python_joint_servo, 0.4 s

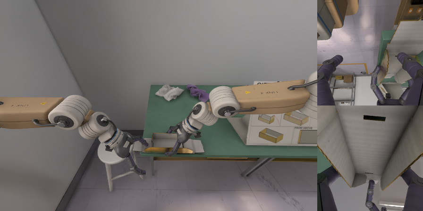R joints 108 21 -115 103 -37 9 -5, 408 -36 18, 5 50 -86, -100 1 -6, 73, tips 0 -46 146, 0 43 147. L joints 98 36 -102 120 -46 2 -6, 342 64 24, 1 -57 -82, 100 1 1, 99, tips 0 58 146, 0 -58 146. Torso joints 383. Base. Camera 122 2 465, 79 1 -61, 1 -100 0
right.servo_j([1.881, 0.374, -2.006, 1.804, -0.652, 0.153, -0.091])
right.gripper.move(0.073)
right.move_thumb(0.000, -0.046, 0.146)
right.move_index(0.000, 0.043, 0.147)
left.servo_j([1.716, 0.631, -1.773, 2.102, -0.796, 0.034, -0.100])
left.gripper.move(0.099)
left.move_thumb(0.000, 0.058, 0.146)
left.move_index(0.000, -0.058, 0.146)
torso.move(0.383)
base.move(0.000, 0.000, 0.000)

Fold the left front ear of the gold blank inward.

right.servo_j([1.869, 0.371, -2.012, 1.795, -0.646, 0.149, -0.099])
right.gripper.move(0.059)
right.move_thumb(0.000, -0.045, 0.146)
right.move_index(0.000, 0.041, 0.147)
left.servo_j([1.706, 0.686, -1.792, 2.282, -0.791, -0.069, -0.028])
left.gripper.move(0.100)
left.move_index(0.000, -0.059, 0.147)
torso.move(0.387)
